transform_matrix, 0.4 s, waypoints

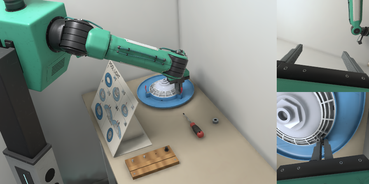R 597 -407 48, -1 0 -100, 75 -66 0, 8. L 412 -59 407, 57 -78 27, 14 -23 -96, 110. Base. Camera -864 -1083 1202, 69 44 -58, 47 -88 -10
right matrix: 0.664 0.748 -0.006 0.597 0.748 -0.664 -0.001 -0.407 -0.005 -0.004 -1.000 0.048; gripper: 0.008
left matrix: -0.809 0.141 0.571 0.412 -0.588 -0.226 -0.777 -0.059 0.020 -0.964 0.265 0.407; gripper: 0.110
base: 0.000 0.000 0.000

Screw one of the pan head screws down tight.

right matrix: 0.321 0.947 -0.003 0.596 0.947 -0.321 -0.004 -0.406 -0.004 -0.002 -1.000 0.048; gripper: 0.017
left matrix: -0.809 0.140 0.571 0.412 -0.588 -0.225 -0.777 -0.059 0.020 -0.964 0.265 0.407
